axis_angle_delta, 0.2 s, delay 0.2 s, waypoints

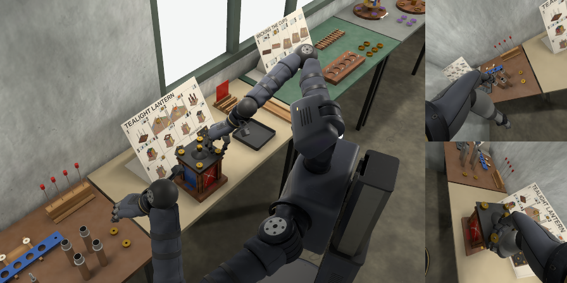R 433 -140 188, -1 0 -100, 86 51 -1, 17, tips 15 30 124, 24 62 126, 6 61 125, -9 41 58, -21 41 52. L 443 343 347, 0 0 -100, -100 0 0, 96, tips 15 12 123, 21 -106 124, 4 -106 125, -13 -107 122, -28 -104 102. Base. Camera -26 826 1287, 32 -64 -70, -90 -45 0

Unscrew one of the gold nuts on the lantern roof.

right position: 0.0 0.0 0.1; rotation: 0.01 0.00 1.00 50.9; gripper: 0.3; thumb: 0.1 0.9 -0.2; index: -0.1 -0.6 -0.1; middle: 0.0 -0.3 -0.1; ring: -0.1 0.1 -0.1; little: 0.0 0.1 -0.1
left position: 0.0 0.1 0.0
base: 0.0 0.0 0.0
